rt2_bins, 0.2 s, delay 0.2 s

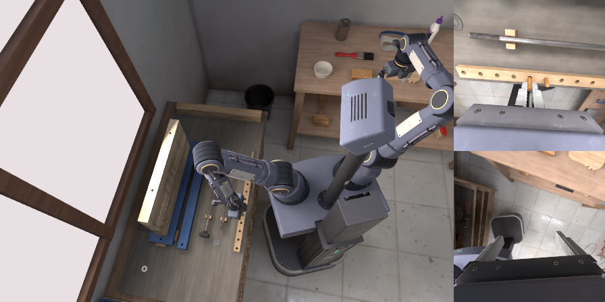R 355 -371 400, 0 0 -100, 0 -100 0, 110. L 38 373 69, -8 -20 -98, 92 -38 0, 8. Base. Camera -368 391 1517, 46 -1 -89, -20 -98 -9

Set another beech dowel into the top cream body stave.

0 128 128 128 128 128 128 0 128 128 129 128 128 128 255 128 128 128
